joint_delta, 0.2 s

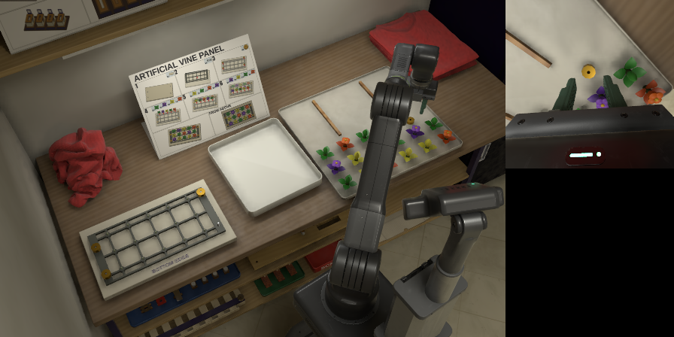R joints 51 58 44 0 78 0, 441 -570 74, 0 0 -100, -77 -63 0, 42. Torso joints 411. Base. Camera -438 561 1520, 53 -30 -79, -55 -84 -5

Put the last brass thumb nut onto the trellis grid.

R500503504500493500500 B500500500
